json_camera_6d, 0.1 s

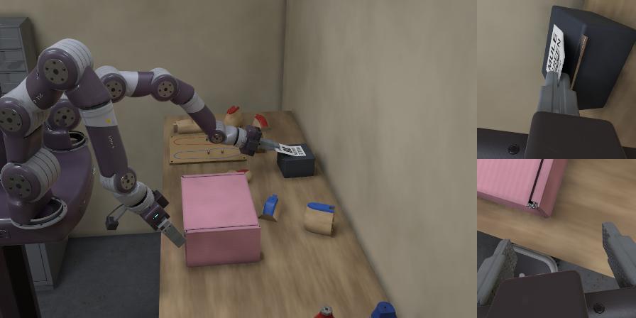R -174 180 1333, 43 61 66, 56 39 -73, 94. L 132 -44 1881, 93 22 29, -32 86 40, 0. Base. Camera 949, 0 -88 -47
{"right": {"position": [-0.174, 0.180, 1.333], "rotation": [0.706, -0.686, 0.178, 0.564, 0.391, -0.728], "gripper": 0.094}, "left": {"position": [0.132, -0.044, 1.881], "rotation": [0.166, 0.463, -0.871, -0.324, 0.859, 0.395], "gripper": 0.000}, "base": [0.000, 0.000, 0.000]}

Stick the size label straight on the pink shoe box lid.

{"right": {"position": [-0.174, 0.180, 1.333], "rotation": [0.706, -0.686, 0.177, 0.563, 0.392, -0.727], "gripper": 0.094}, "left": {"position": [0.134, -0.048, 1.879], "rotation": [0.174, 0.464, -0.869, -0.357, 0.852, 0.383], "gripper": 0.000}, "base": [0.000, 0.000, 0.000]}
